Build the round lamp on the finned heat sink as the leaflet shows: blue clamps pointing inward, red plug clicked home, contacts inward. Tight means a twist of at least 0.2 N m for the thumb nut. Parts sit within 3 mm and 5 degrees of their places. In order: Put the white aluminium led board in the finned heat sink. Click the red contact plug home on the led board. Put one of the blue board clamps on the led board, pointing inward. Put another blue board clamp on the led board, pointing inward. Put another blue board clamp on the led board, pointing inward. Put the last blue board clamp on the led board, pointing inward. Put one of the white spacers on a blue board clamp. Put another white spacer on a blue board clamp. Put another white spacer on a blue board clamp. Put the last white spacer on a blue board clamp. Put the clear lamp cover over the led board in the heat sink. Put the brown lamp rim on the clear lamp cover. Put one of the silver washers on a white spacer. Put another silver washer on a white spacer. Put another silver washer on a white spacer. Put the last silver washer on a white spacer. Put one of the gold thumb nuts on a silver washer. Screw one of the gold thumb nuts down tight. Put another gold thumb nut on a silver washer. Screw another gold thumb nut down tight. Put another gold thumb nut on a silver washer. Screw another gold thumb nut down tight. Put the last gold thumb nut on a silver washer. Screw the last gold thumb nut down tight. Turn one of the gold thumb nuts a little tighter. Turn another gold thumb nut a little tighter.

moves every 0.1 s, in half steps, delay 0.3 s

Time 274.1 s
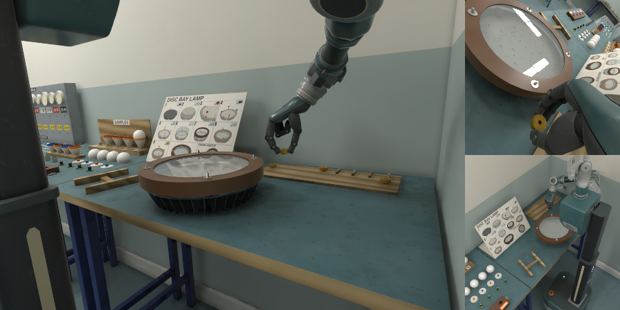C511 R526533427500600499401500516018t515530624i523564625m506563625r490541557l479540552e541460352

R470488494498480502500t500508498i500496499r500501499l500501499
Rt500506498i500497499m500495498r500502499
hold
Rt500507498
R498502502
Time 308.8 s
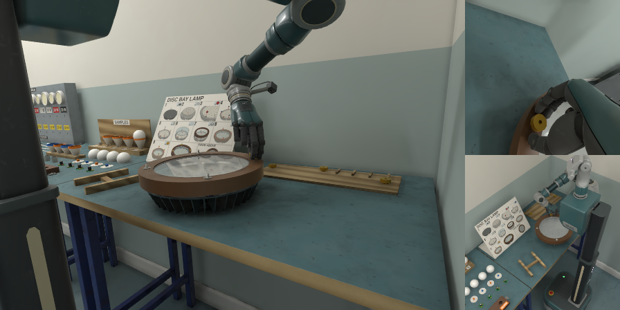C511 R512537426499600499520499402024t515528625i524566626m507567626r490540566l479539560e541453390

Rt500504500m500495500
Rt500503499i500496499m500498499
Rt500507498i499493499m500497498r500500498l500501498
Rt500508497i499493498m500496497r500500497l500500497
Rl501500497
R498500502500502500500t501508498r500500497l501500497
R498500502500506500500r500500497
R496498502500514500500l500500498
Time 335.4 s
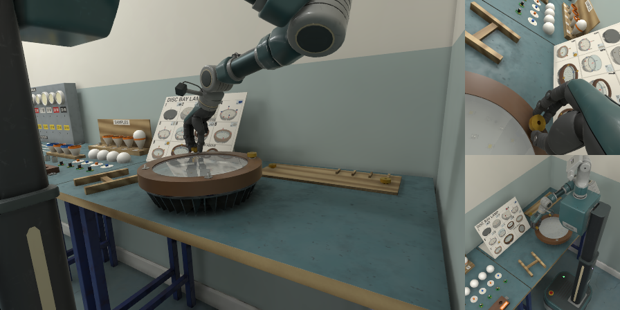C511 R470536454498600498444501583016t514530624i525562626m506559625r490543556l478542551e537471374

R494502494500568500500
R494502494500574500500
R492502496498580500500e443564512
R492502496498586500500e434566526
R492502498498590500500t504510498i497488496e424568533
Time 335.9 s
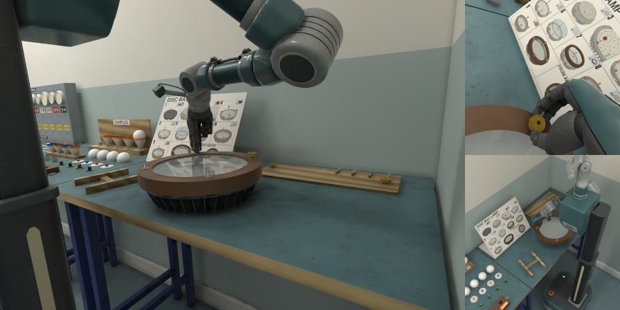C511 R470536454498600500499500600016t514529624i525562626m506559625r490543556l478542551e527486369

R490502497500588500500e416564537
R490502497500580498500e420552537
R490500497498550500500
R492500499498520500500
R496502500
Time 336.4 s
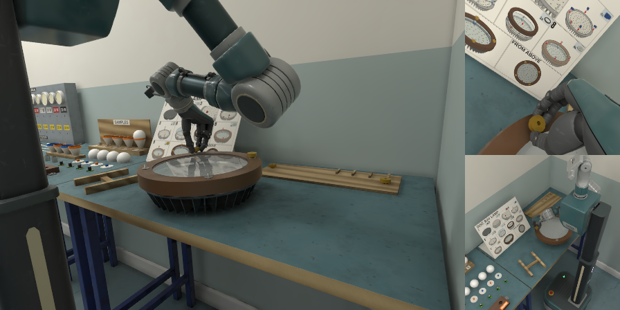C511 R470536454498600500570501572016t514528625i524561626m506558625r490543556l478542551e508502377

Rt504512497i498490497m501496498
hold
Rt503509498i499492498m500497499
Rt501503499i500497499m499499499
Rt500499500i500501500m499500500
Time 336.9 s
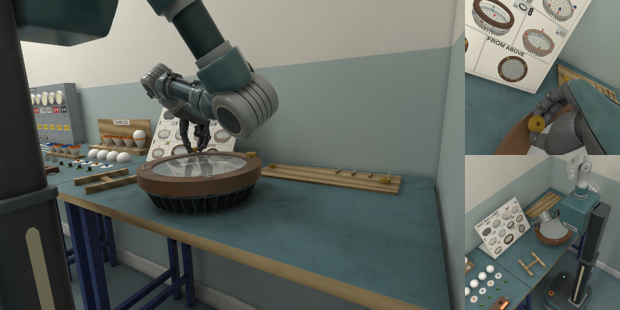C511 R470536454498600499580502560016t515528625i524560626m506557625r490543556l478542551e505504379

Rt500499500m500501500
Rt500498500i500502500m500502500
Rt500498500i500502500m500503500
Rt500495500i500507499m500508500r500499501l500499501
Ri500508499m500512500r500499502
Rt500499500m500509501r500498506l501498505
Ri500503500m500504500r500499504l501499504
R498496500l501499506
R498486500r500498503
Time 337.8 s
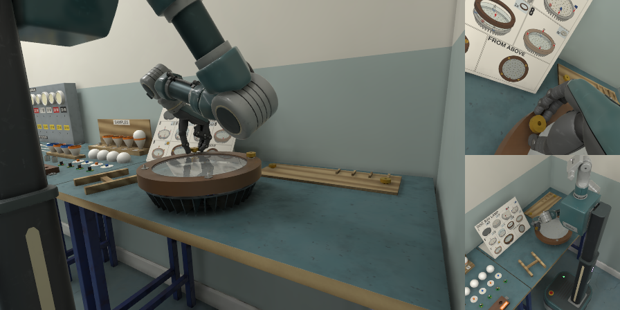C511 R469536454498600499580502560032t515522625i524569625m506568625r490542557l478541552e505504379

R498476500r500498503l500499504
R498472500r500499503l500500502
R498474500r500500502
R498484500
Rm501501500r500501502
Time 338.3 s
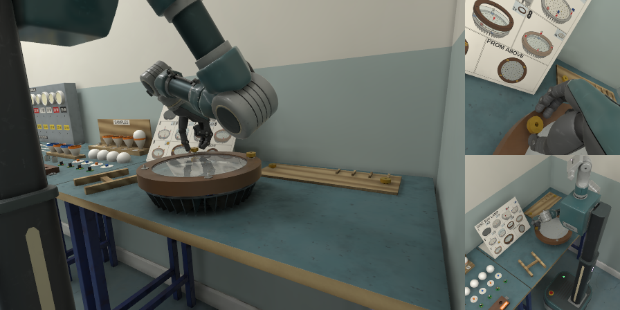C511 R469533454498600499580502560033t515523625i524571625m506570625r490539563l478539559e505503380

hold
hold
R496486500500490500500
R496476500500478500500
R498480500500454500500
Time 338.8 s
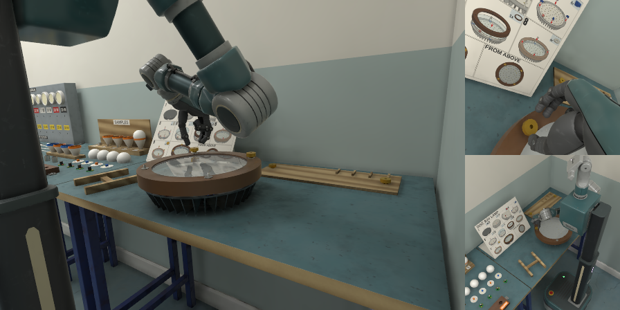C511 R470530454498600499580502560033t515523625i524571625m507571625r490540566l478539559e505503381

R498492500500428500500e572452466
R498500500500414500500e585436459
R498500500502408500500
R496500500502406500500
R496498500502406500500
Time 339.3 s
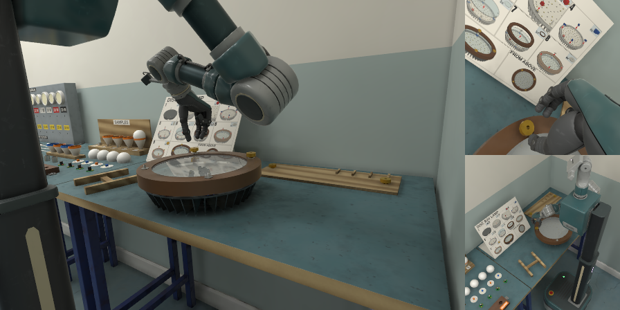C511 R469527454499600498534502594033t515523625i524571625m507571625r490540566l478539559e519494376

R496500500500406500500
R496500500500406502500
R498498502500408502500
R498498502502412502500e534430538
R496498502502410502500e528424558
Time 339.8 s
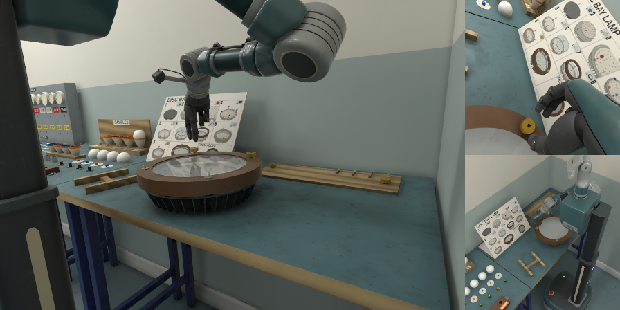C511 R469527453500600498457502590033t515523625i524571625m507571625r490540566l478539559e535475372

R498498502500408500500e518430571
R498498504500406500500
R496498502500406500500
R494498500500406502500
R496498500500406500500e471498576
